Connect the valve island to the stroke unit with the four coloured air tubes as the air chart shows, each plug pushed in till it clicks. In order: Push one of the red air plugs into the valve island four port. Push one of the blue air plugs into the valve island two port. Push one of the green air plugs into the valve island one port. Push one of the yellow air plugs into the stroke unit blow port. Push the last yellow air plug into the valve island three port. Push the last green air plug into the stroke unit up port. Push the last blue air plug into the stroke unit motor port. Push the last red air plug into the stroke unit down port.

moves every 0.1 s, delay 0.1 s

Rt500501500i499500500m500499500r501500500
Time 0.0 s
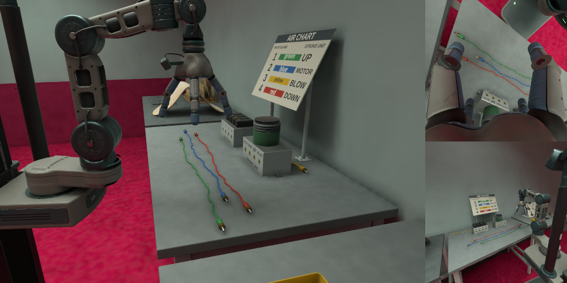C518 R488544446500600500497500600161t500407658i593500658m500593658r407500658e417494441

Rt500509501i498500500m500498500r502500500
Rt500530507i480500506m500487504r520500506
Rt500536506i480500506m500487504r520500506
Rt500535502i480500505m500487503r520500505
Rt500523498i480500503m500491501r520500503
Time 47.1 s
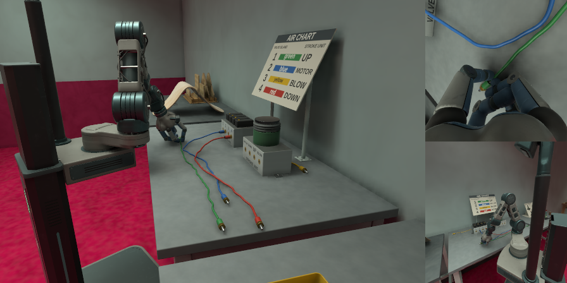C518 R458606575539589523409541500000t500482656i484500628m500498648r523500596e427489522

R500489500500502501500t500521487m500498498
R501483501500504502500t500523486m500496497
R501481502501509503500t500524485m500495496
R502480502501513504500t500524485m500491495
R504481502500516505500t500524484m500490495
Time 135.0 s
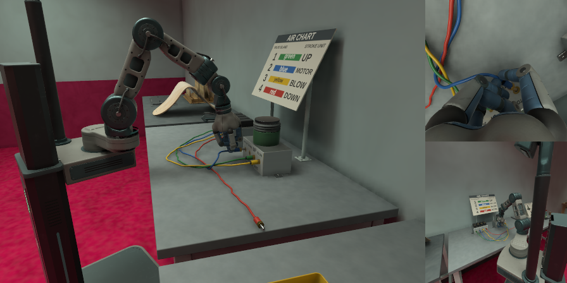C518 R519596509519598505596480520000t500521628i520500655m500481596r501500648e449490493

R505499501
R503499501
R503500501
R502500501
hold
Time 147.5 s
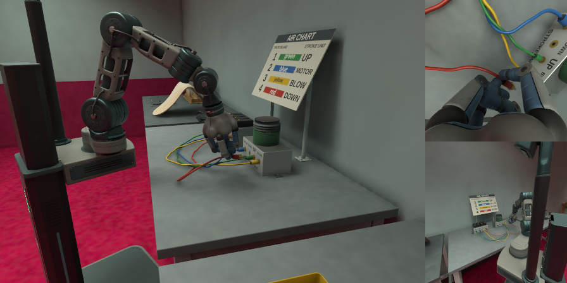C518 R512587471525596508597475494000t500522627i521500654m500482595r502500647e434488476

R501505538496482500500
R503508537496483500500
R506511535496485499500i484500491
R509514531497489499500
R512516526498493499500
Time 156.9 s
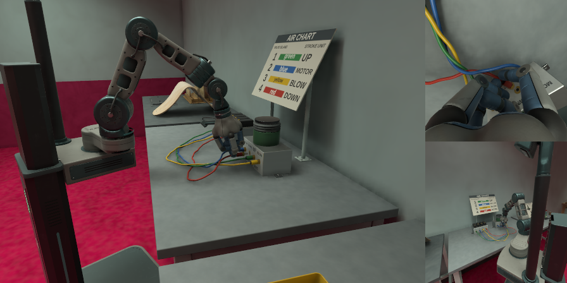C518 R520597497525597505595475520000t500522628i519500655m500482595r501500648e447490487

R505500501
R504500501
R504500501
R503499501
R503499501
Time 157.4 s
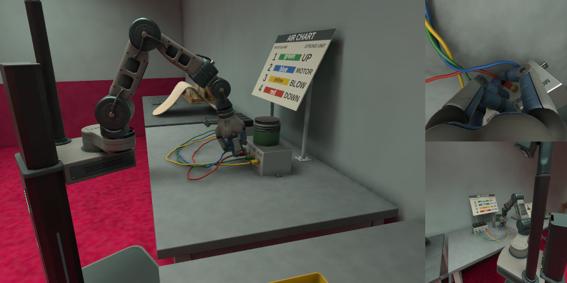C518 R523597498525597505595475520000t500522628i519500655m500482595r501500648e449491487

hold
R502500501r506500498
Rr508500497
Rr509500496
Rr510500495
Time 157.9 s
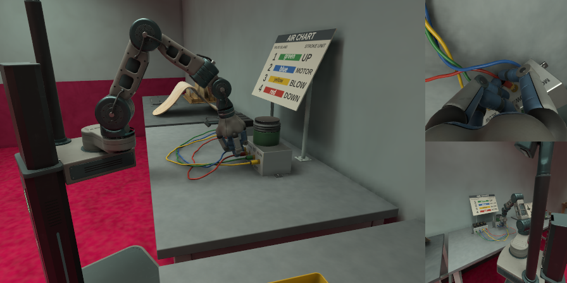C518 R523597498525597505595475520000t500522628i520500655m500482595r502500648e449491487

Rr511500493
R504500502r512500492
R507500502i483500491r512500490
R509499502r512500489
R510499503
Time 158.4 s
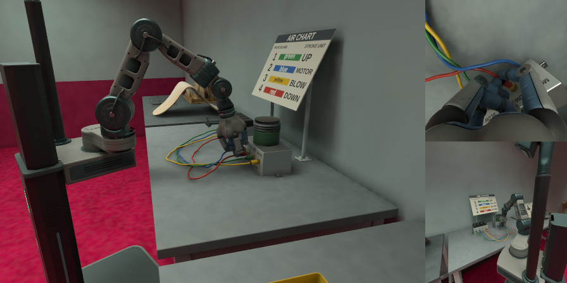C518 R524597498524597505595475520000t500522628i520500656m500482595r503500648e450492488

R511499503
R512500503r502500498
R513499503r503500498
R514499504r505500497
Rr507500496
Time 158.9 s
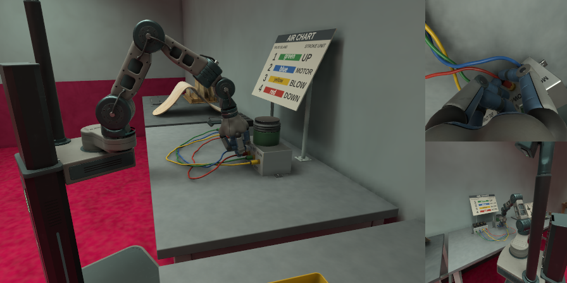C518 R526597499524597505595476520000t500522628i520500655m500482595r502500648e452492488

Rr509500495
Rr511500494
hold
R508499502
R505500502
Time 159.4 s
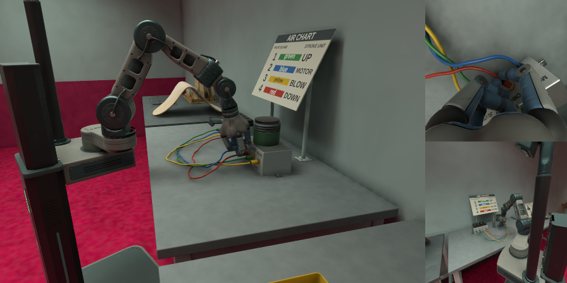C518 R526597499523597505595476520000t500522628i520500656m500482595r503500648e452492488

R503500501
R500500501
R499500500r502500498
R498500500r503500496
Rr504500495
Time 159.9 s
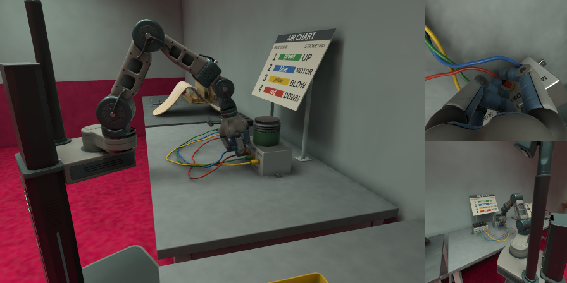C518 R525597499525597505595475520000t500522628i520500656m500482595r502500648e451492488

Rr504500497
R499500499r503500499
Ri484500491
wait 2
Ri508500499
hold
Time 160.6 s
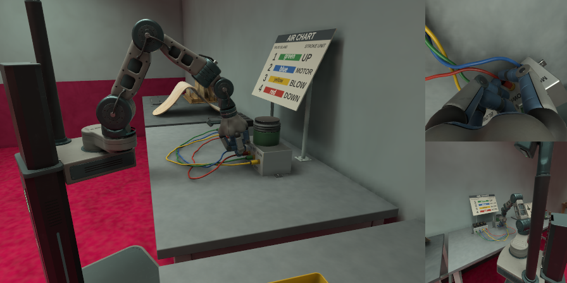C518 R525597499525597505595474519000t500522628i520500655m500482595r502500647e450492488

Ri508500499
Ri510500500
Ri510500502
Ri506500502
Ri503500502
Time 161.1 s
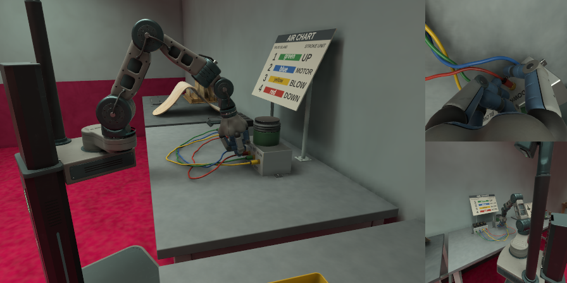C518 R525597498525597505595474519000t500522628i534500656m500482595r502500648e450491488

hold
Ri500500501
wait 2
R499498501
R498495500
R496489500
R494482499
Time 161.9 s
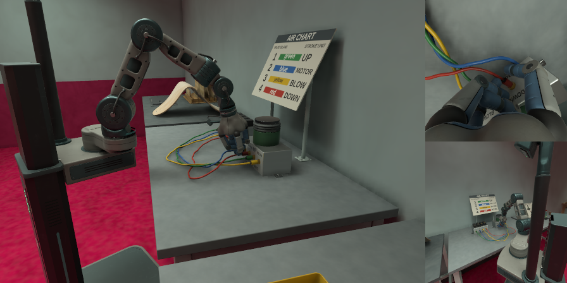C518 R524594498525597505595475519000t500522628i535500657m500482595r502500648e449491488

R489476497
R486472496
R484471496
R485473497
R489480498
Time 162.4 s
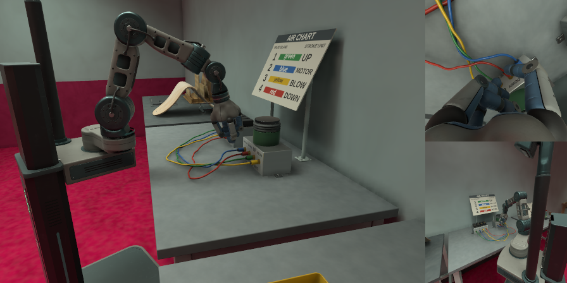C518 R517580497525597505595474520000t500522628i535500657m500482595r502500648e436486485

R493487498
hold
hold
R500500500
hold
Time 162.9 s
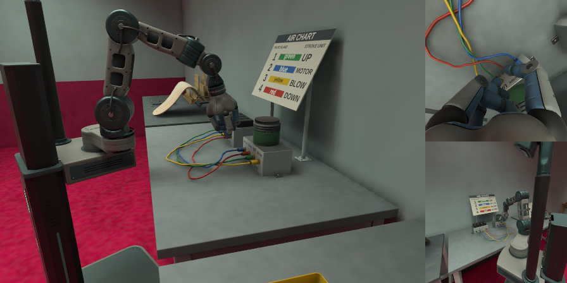C518 R515577496525597505595474519000t500522628i535500657m500482595r502500648e433485485

R500499500t500492509i491500500m500506532r481500508
R497497499t500459526i503500500m500550560r465500509
R494493499t500433527i517500500m500565560r453500508
R487487497t500437515i530500500m500578552r458500504
R482481496t500449504i536500500m500562519r455500501
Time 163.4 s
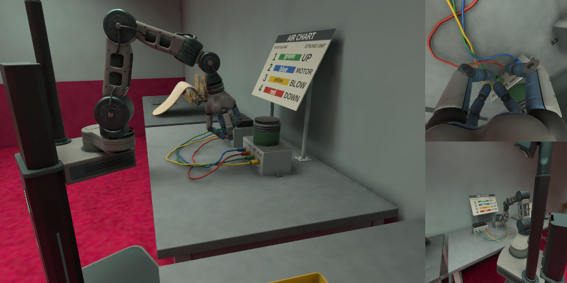C518 R512574495525597505595474519056t500459658i547500658m500533654r458500658e429485484

R478478495t500456500i538500500m500552503r456500500
R477477495t500465500i531500500m500539501r464500500
R478477495i523500498m500528498r475500498e473500491
R480479495t500490499i512500499
R485485496r495500499
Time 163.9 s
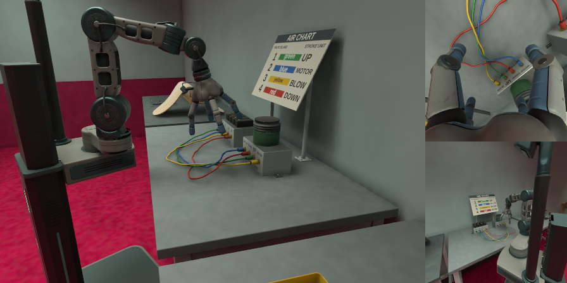C518 R500562493526597505595474519161t500408658i592500657m500591658r408500658e414484481

R491491498i502500500
hold
Rm500501500
R500499500
hold
